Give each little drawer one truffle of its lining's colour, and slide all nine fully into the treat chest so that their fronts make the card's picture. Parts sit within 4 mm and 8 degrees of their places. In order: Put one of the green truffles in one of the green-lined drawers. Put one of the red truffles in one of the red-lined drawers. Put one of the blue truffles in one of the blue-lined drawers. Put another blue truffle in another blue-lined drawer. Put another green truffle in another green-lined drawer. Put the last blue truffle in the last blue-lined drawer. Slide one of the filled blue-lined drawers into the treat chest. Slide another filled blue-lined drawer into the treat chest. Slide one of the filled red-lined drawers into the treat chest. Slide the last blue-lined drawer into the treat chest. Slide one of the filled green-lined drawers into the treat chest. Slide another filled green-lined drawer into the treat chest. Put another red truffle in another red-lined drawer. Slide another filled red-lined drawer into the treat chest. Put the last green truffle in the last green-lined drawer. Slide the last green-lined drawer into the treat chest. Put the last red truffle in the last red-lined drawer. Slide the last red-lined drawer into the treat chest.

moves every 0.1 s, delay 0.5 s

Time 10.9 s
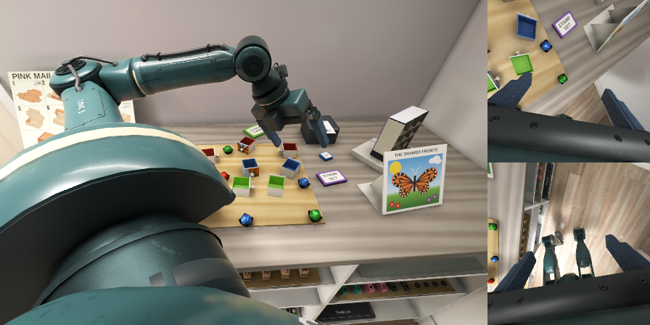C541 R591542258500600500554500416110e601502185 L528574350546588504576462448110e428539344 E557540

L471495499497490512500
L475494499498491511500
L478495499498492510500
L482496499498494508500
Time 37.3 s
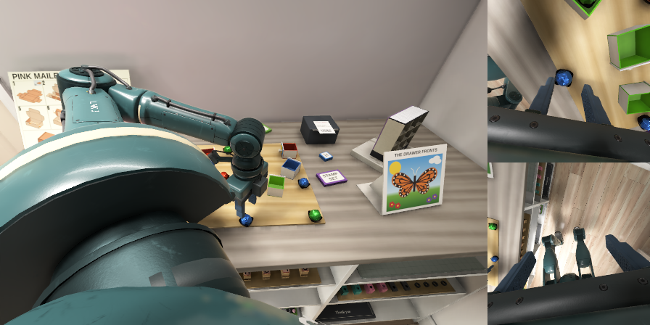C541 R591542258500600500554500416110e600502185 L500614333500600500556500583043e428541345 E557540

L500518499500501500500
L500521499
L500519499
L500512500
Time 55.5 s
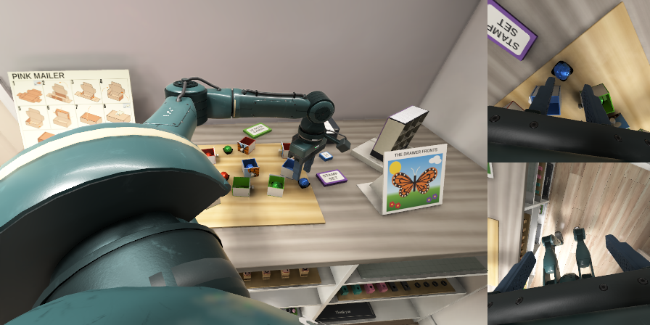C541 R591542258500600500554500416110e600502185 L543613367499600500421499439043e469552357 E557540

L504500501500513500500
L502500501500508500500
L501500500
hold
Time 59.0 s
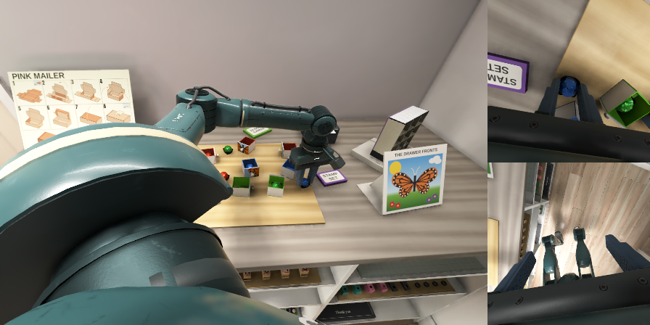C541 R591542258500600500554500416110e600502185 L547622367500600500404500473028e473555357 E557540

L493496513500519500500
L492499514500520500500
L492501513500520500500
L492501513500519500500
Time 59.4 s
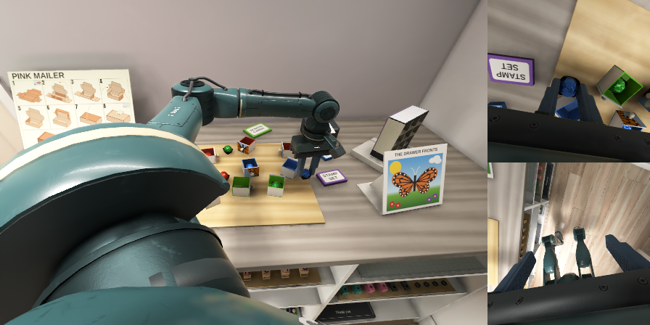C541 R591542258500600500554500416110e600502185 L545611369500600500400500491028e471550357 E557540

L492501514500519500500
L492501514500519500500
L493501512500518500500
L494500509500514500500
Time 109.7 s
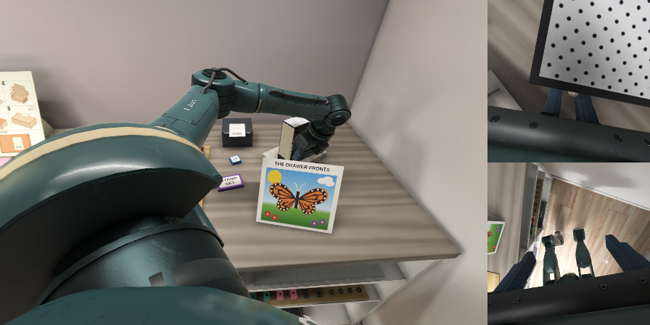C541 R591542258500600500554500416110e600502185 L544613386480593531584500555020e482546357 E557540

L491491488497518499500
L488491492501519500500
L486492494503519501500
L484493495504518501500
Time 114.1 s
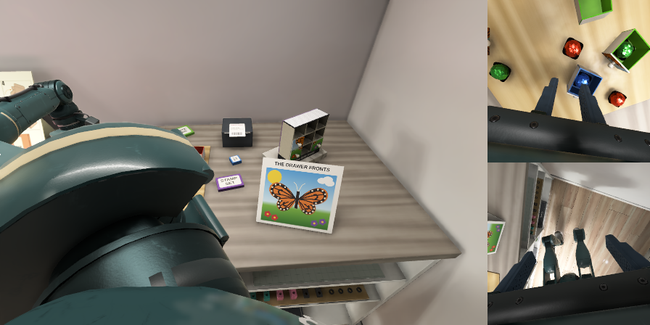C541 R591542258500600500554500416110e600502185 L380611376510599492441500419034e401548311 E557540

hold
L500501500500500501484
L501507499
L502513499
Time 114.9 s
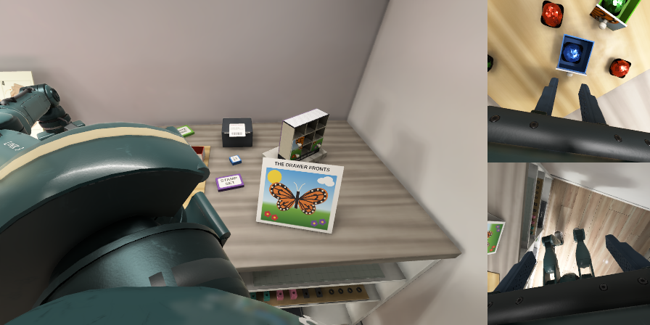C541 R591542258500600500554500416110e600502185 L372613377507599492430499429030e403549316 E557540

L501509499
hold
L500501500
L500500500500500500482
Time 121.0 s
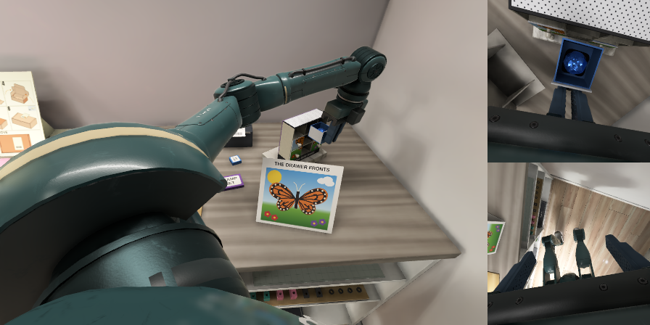C541 R591542258500600500554500416110e600502185 L563592380493599509583501555010e496550353 E557540

L498500503501500499500
L497500505
L496500505
L496500505
L497500505
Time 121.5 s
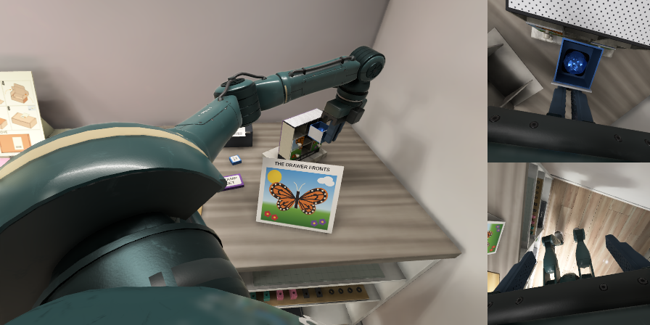C541 R591542258500600500554500416110e600502185 L563591381493599509584501555010e496549353 E557540

L497500505
L497500505
L497500505
L497500505
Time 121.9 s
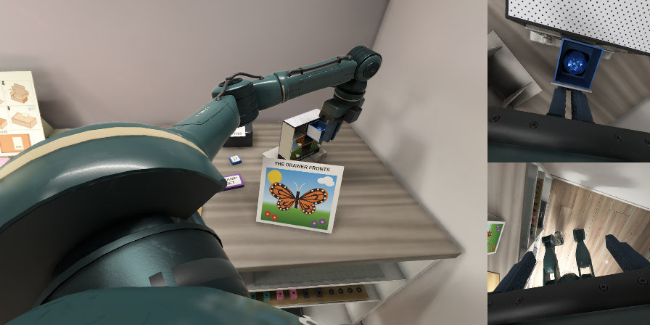C541 R591542258500600500554500416110e600502185 L561591382494599510584499555010e494549354 E557540

L496500505
L496500505
L497500505
L497500505
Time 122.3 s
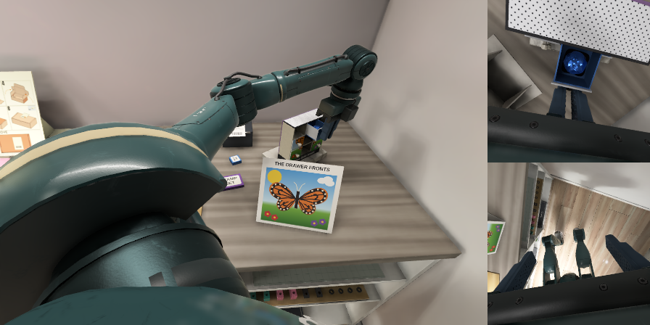C541 R591542258500600500554500416110e600502185 L560591385494599510584499555010e494549354 E557540

L497500505
L496500505
L497500505
L497500505
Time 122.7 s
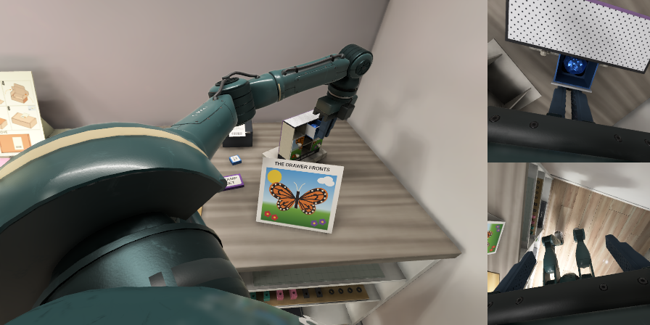C541 R591542258500600500554500416110e600502185 L559591387494599510584499555010e493549354 E557540

L497500505
L496500505
L497500505
L497500504
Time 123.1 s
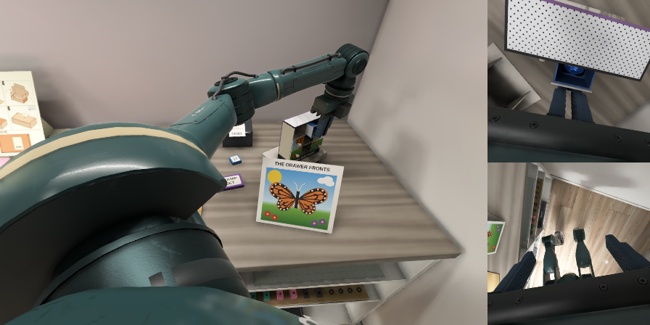C541 R591542258500600500554500416110e600502185 L557592389494599510584499555010e492549355 E557540

L497500504
L497500505
L497500505
L498500503
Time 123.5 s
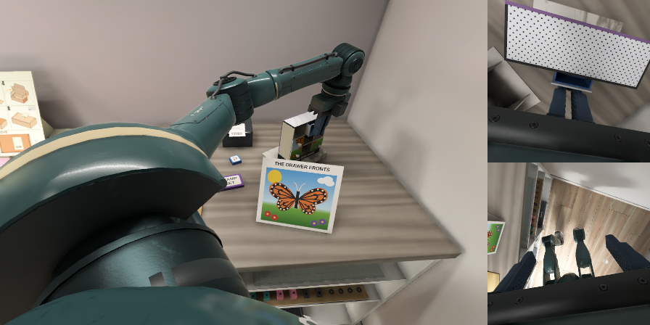C541 R591542258500600500554500416110e600502185 L556592391494599510584500555010e492549355 E557540

hold
L499500501500500500510
hold
hold
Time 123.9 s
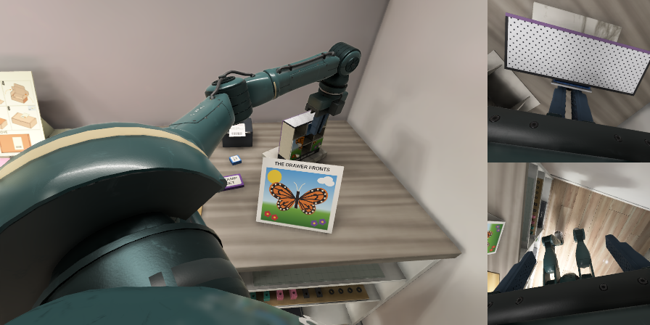C541 R591542258500600500554500416110e600502185 L555592393494599510584500555010e491549355 E557540

hold
hold
hold
L506499490500500500514
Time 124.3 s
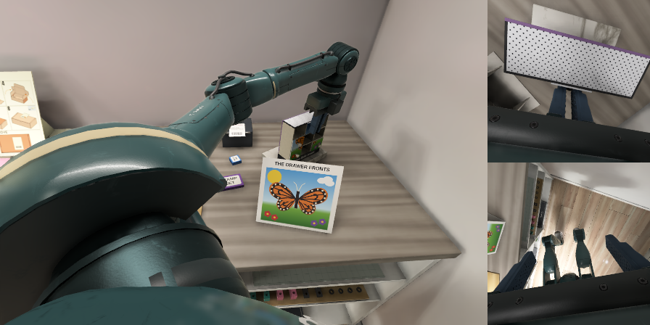C541 R591542258500600500554500416110e600502185 L554592393494599510583499555015e491549355 E557540

L511497481500502500500
L510497475500508500500
L504497476500515500500
L497499482500519500500
L493499487500520500500e485498504
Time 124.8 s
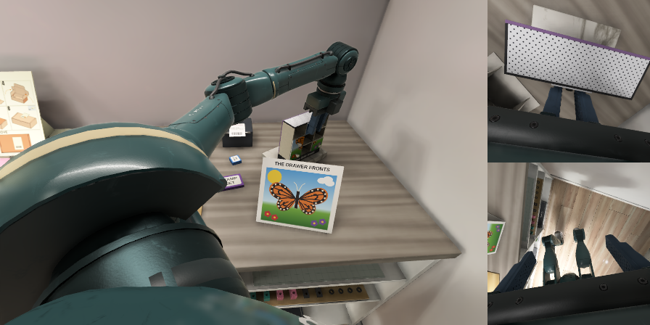C541 R591542258500600500554500416110e600502185 L555591392494599510583499555020e491549355 E557540

L490500491500519500500
L488500492500519500500
L484502493500520500500
L481502493499520500500
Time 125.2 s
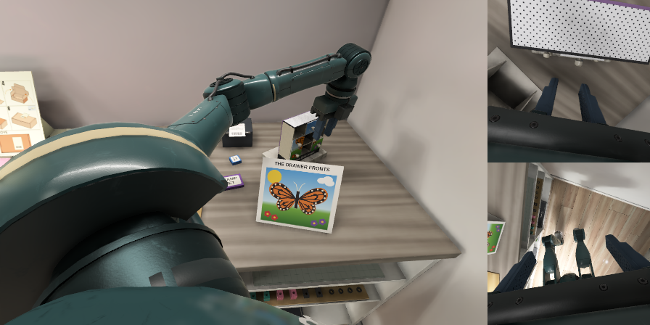C541 R591542258500600500554500416110e600502185 L557590383496599511592499539034e489550355 E557540

L476502494499519500500
L472502494500519500500
L467504494500519501500
L464505494500520500500
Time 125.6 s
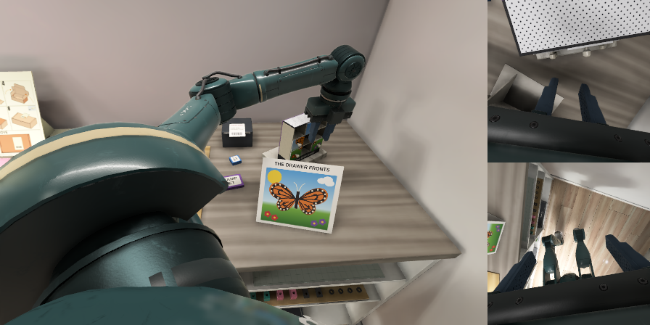C541 R591542258500600500554500416110e600502185 L552591379499599512599499511034e480550357 E557540

L459505494500520500500
L455505494500519500500
L452506494499519501500
L449507495499519501500
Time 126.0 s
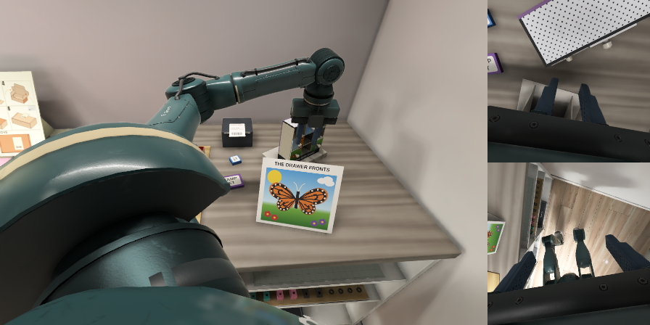C541 R591542258500600500554500416110e600502185 L541592377502599512599500483034e467550357 E557540

L446507495500520500500
L444507494500520500500
L444507494500519500500
L444507495500519501500e457481465
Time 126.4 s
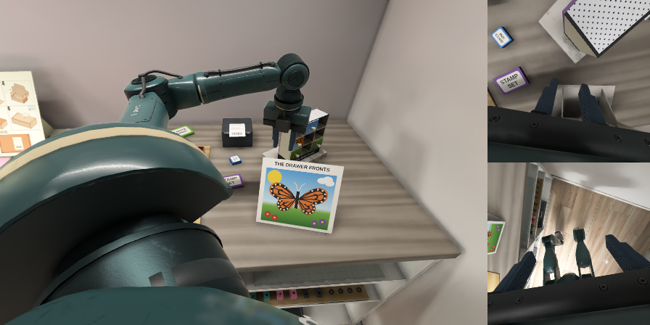C541 R591542258500600500554500416110e600502185 L523594374505599510590500456034e446547353 E557540

L444507495500520501500
L445507494499520500500
L447507494499520500500
L449506495500520501500
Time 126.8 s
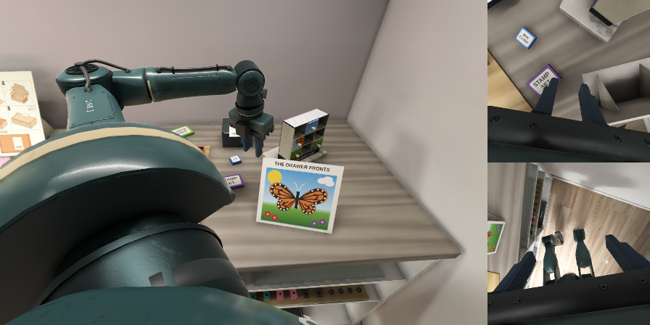C541 R591542258500600500554500416110e601502185 L500597372508599509574500433034e425538342 E557540

L451506495500520501500
L452506495500520500500e483495468
L454506495500520500500e485498470
L456506494500520501500e488499473
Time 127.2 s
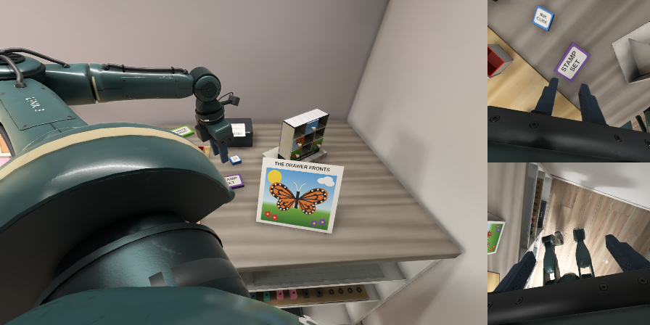C541 R591542258500600500554500416110e601502185 L477600369510599505553499415034e410530326 E557540

L457506494500520501500
L458506495500520500500
L459506495500520500500
L460506495500520501500
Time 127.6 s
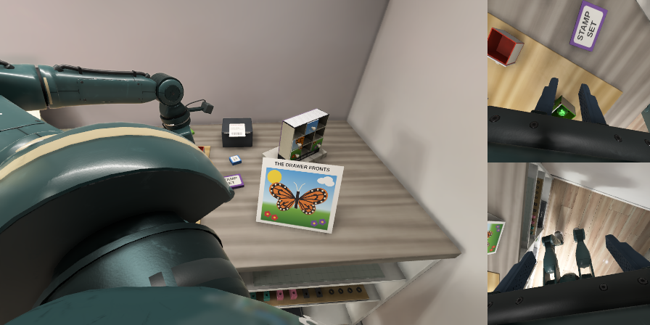C541 R591542258500600500554500416110e601502185 L457603367511599503527499404034e402528312 E557540

L461506495500520501500
L462505495500520500500
L463505494500520500500
L463505494501520500500
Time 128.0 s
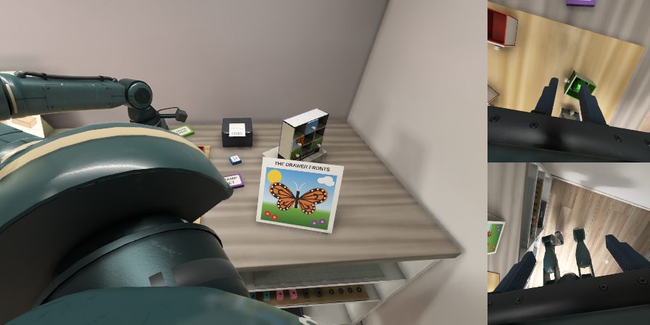C541 R591542258500600500554500416110e600502185 L439605365512599499498500400034e399527302 E557540

L463506495501520501500
L463506495500520501500
L464505495500520501500
L464505495500520500500
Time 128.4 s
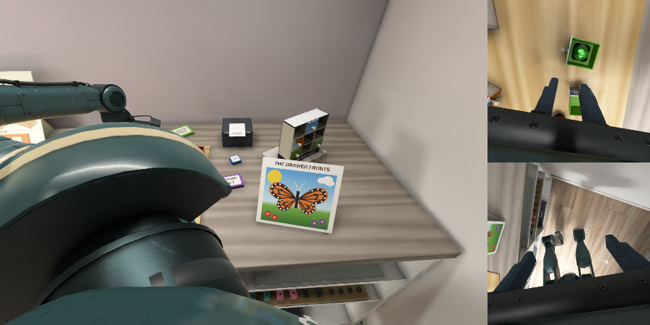C541 R591542258500600500554500416110e600502185 L423607363511599496470499404034e397529297 E557540

L463505495500520500500
L463506495500520500500
L463506495501520500500
L464505495501519501500
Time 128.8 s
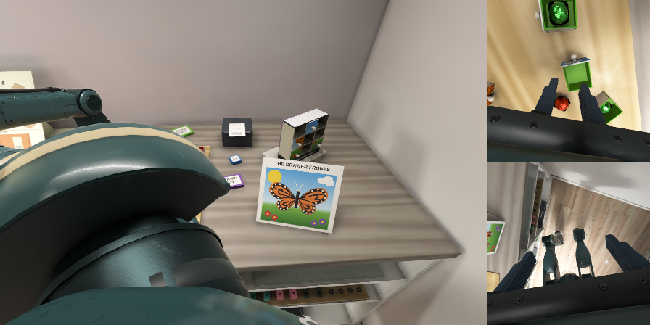C541 R591542258500600500554500416110e600502185 L408609361509599494445500417034e396531293 E557540

L469504495500516501500
L477503497500513501500
L487502498500507500500
hold
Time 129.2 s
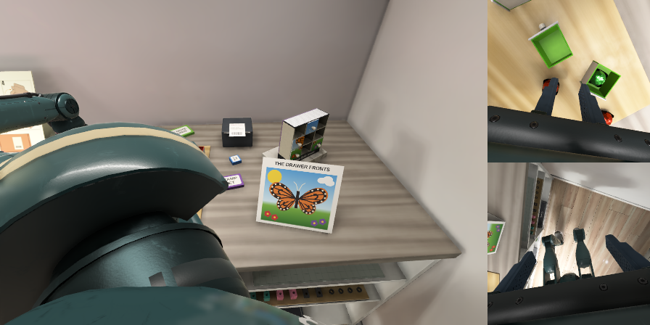C541 R591542258500600500554500416110e600502185 L393612359507599492423500436034e395534292 E557540

hold
hold
L501506499500500500484
L501513498
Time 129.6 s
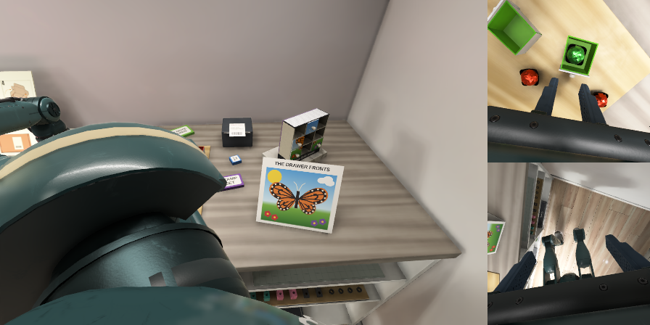C541 R591542258500600500554500416110e600502185 L383613357505599491413500451034e395536292 E557540

L502518497
L501518496
L502517497
L501514498
L501509499
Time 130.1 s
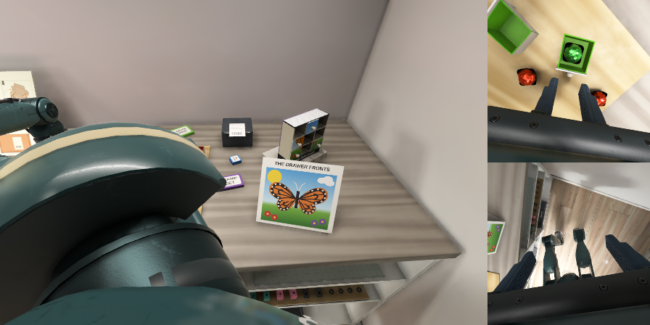C541 R591542258500600500554500416110e600502185 L383615357505599491413500451029e395537292 E557540

hold
L500501500
L500500500500500501482
hold
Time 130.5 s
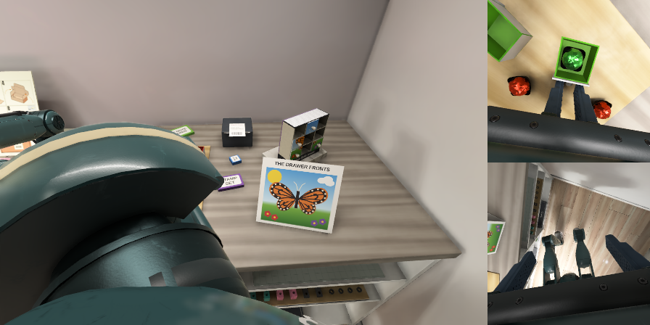C541 R591542258500600500554500416110e600502185 L383622355505599491413500451018e395540292 E557540

L500500500500500500500
hold
hold
hold
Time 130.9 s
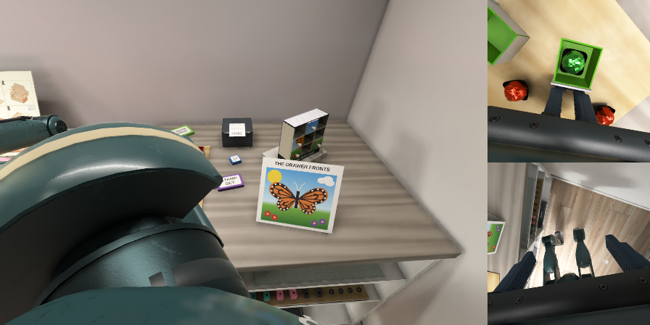C541 R591542258500600500554500416110e600502185 L383624355505599491413500451018e395541292 E557540

L501490500500498500500
L505479500500495500500
L517471502500491500500
L530469504500487500500
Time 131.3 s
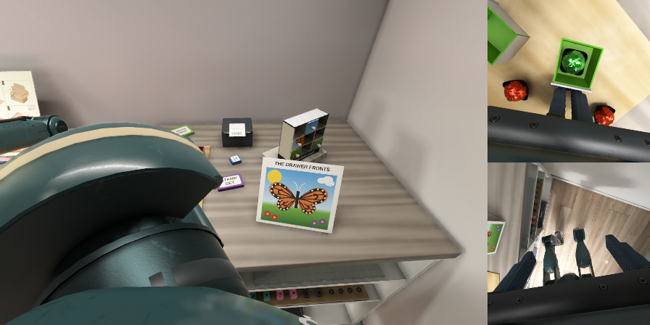C541 R591542258500600500554500416110e600502185 L383624355505599491413500451010e395541292 E557540

L540471505500484500500
L543475505500483499500
L544478505499483499500
L544479506499483499500
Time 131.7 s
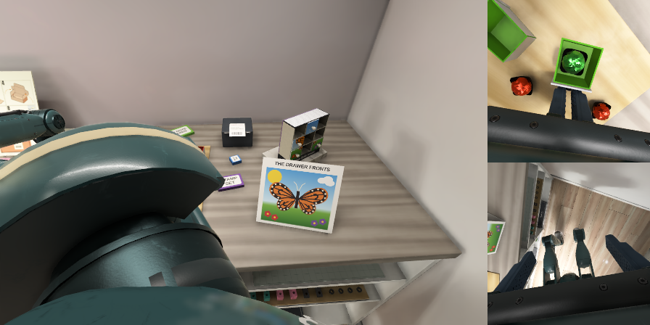C541 R591542258500600500554500416110e600502185 L386616355505599491417500445010e395537290 E557540

L546478506500482500500e502491505
L547478505500482500500e502492505
L548477505500481499500e504489509
L548476506500481499500e505488512
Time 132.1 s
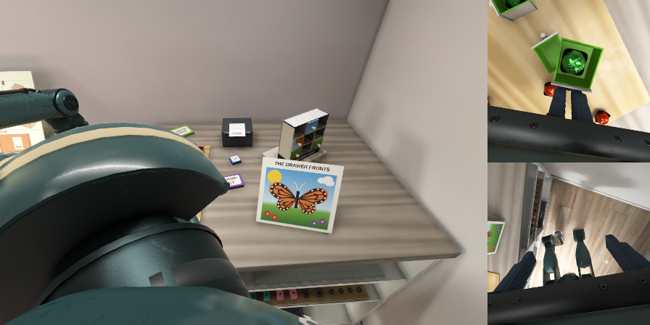C541 R591542258500600500554500416110e600501185 L403605358507599493432500427010e396529290 E557540

L549476507500481499500
L550476507500480499500
L550476506499480499500
L550476506499480500500
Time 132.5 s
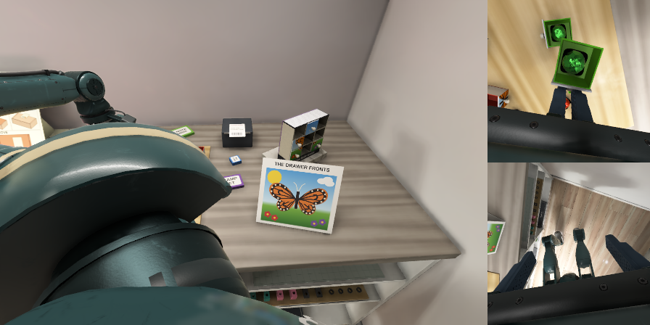C541 R591542258500600500554500416110e600502185 L423596360509599495453500412010e397525292 E557540

L550478505500481500500
L550480505500481499500
L550482505500480499500
L550485505500480499500
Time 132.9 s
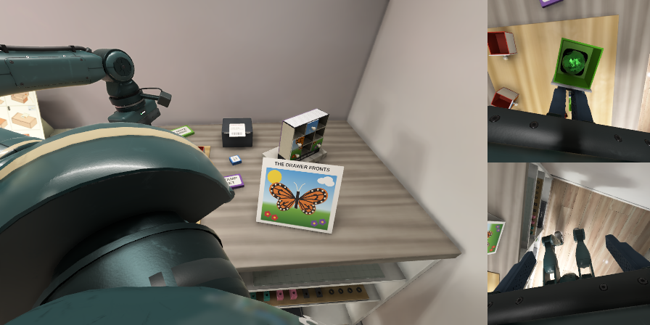C541 R591542258500600500554500416110e600502185 L443586362510599498479500402010e400520300 E557540

L549488505500481500500
L547491504500483499500
L541494504500485499500
L535496503500486499500
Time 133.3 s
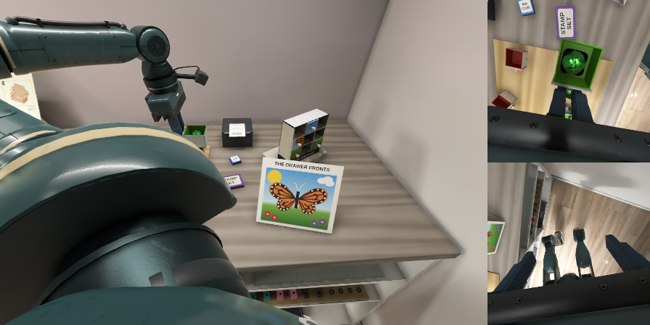C541 R591542258500600500554500416110e600502185 L464578365510599501506500400010e405517312 E557540

L529497502500488500500e516514525
L525499502500491500500
L521500502500493500500
L519500501500493500500
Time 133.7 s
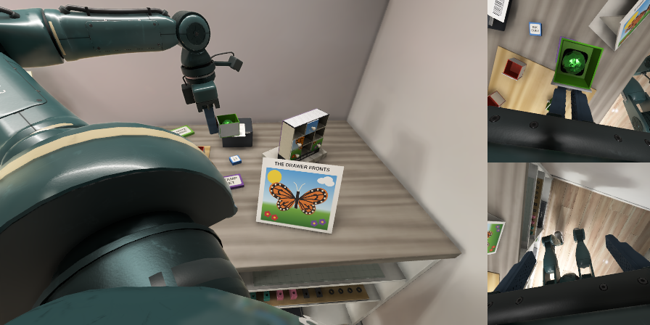C541 R591542258500600500554500416110e600502185 L484574366510599503530500405010e413518326 E557540

L517500501500494499500
L516501501500494499500
L514501501500495500500
L513501501500495500500
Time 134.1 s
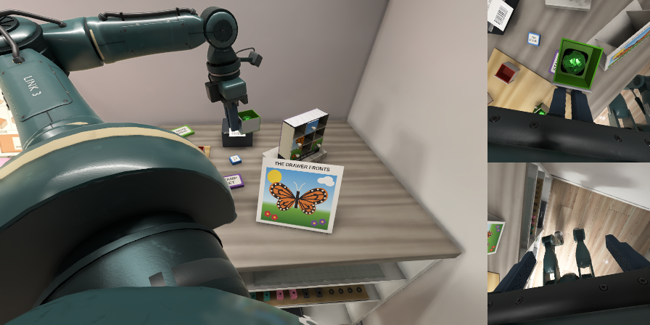C541 R591542258500600500554500416110e600502185 L494573367509599505544500410010e420524335 E557540

L513501501500496500500
L513502500500496500500
L513502500500495500500
L512501501500495500500
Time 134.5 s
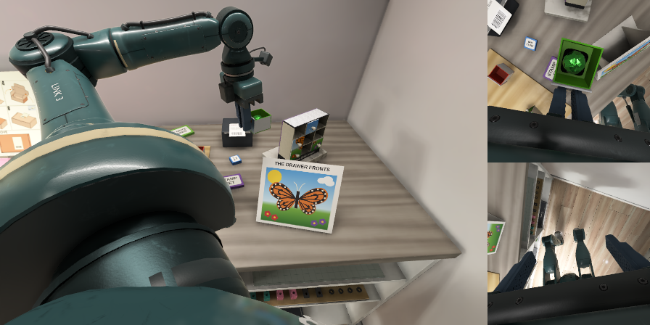C541 R591542258500600500554500416110e600502185 L501573367510599505551500414010e425530341 E557540

L512501501501496500500
L512501501501496500500
L513502500500496500500
L513502500500495500500
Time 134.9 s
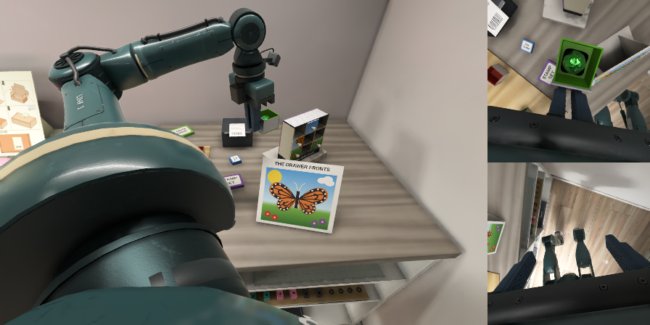C541 R591542258500600500554500416110e600502185 L507574368509599506557500418010e431538346 E557540

L513503501500495500500
L514502501500495500500e519511506
L516502500500495500500e520507506
L518502500500494500500e520504506
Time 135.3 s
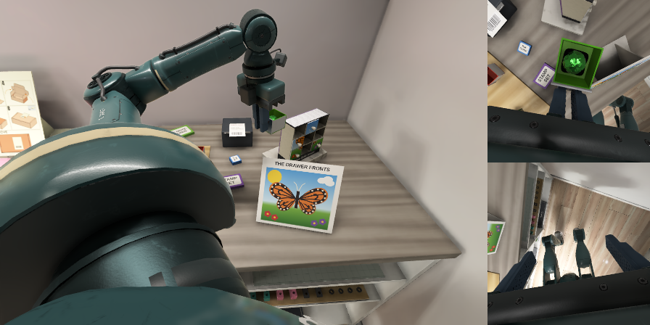C541 R591542258500600500554500416110e600502185 L512574368509599507562500421010e439548350 E557540

L519503501500493500500e518504505
L521504501500493500500e519503505
L524504501500492499500e522502505
L527504501500491499500e525501505
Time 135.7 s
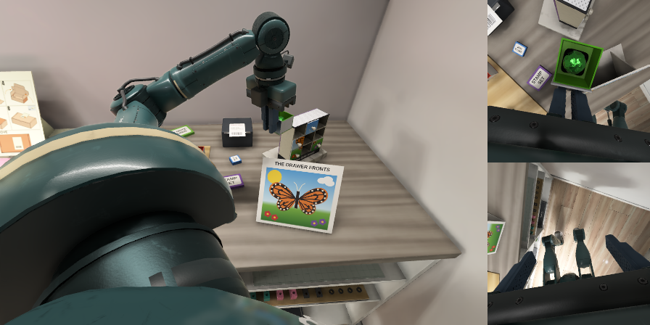C541 R591542258500600500554500416110e600502185 L518575368508599508568500426010e447553353 E557540

L531504501500489500500e528498505
L534506501500488500500e532494505
L538507502500486500500e535493504
L541508503501484500500e537494502
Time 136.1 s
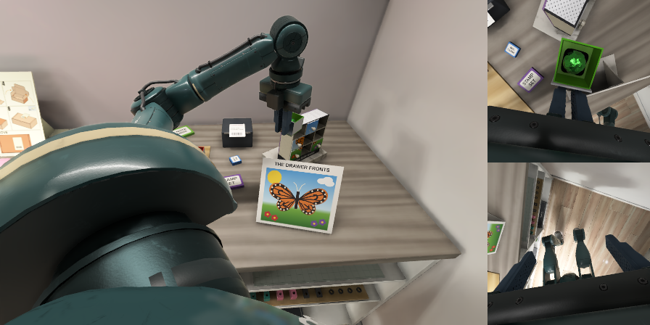C541 R591542258500600500554500416110e601502185 L526577369507599508575500434010e455554355 E557540

L543509504501482499500e539493500
L542510505500481499500e540498497
L538511506500481499500e539501495
L535513506500481500500e536502493
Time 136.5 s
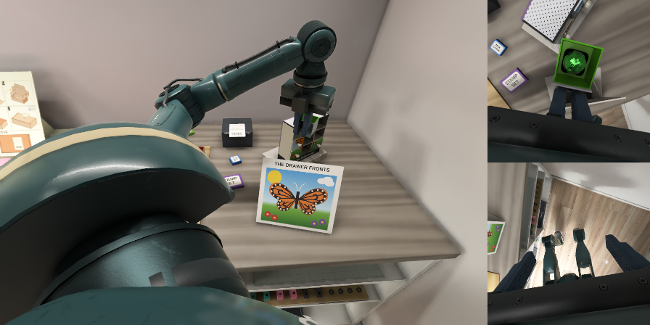C541 R591542258500600500554500416110e600502185 L540579369505599509585500448010e468553357 E557540

L530513507501481500500
L526514508501481500500
L521515509500481499500
L517516510500481499500
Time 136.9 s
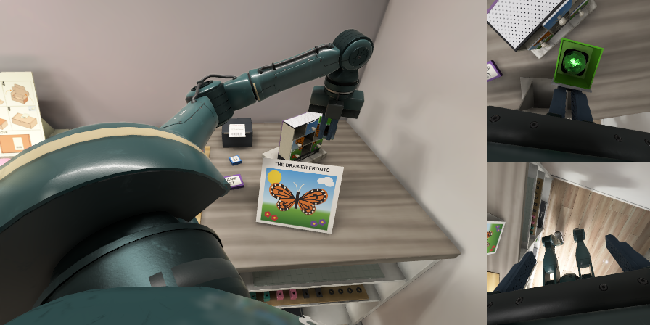C541 R591542258500600500554500416110e600502185 L558583371503599510596500472010e485552356 E557540

L513517511500481500500
L510518511500481500500
L508518512501481500500
L507517513501481500500
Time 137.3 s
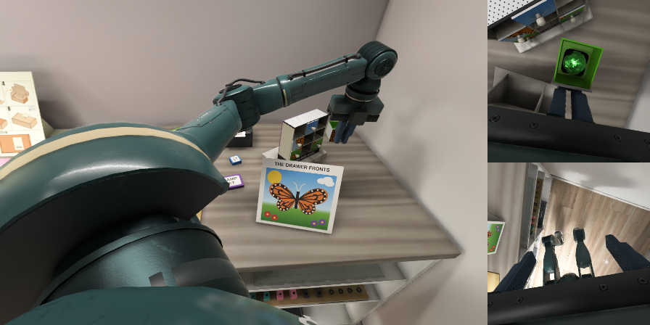C541 R591542258500600500554500416110e600502185 L569589374500599511600500500010e498553352 E557540

L505516515500481500500
L502514517500482500500
L498509517500486500500
L495505514501490500500
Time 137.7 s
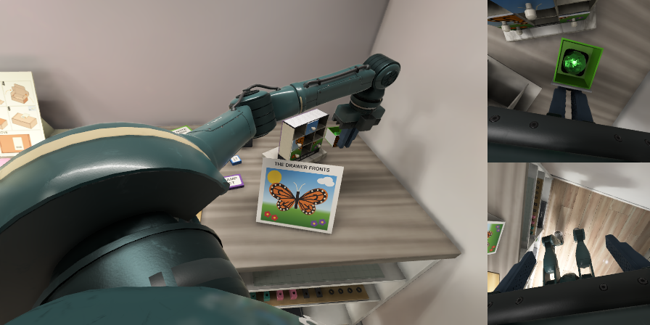C541 R591542258500600500554500416110e600502185 L573596379497599511596500527010e505554349 E557540

L496501509501494499500
hold
L500500501500500500500
hold
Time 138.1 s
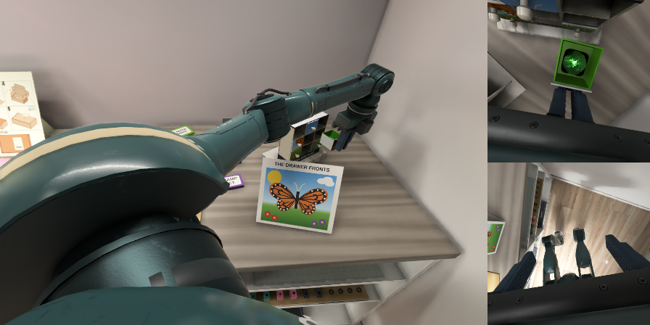C541 R591542258500600500554500416110e600502185 L574602386494599509586501550010e511554346 E557540

hold
hold
L499499501
L498499503
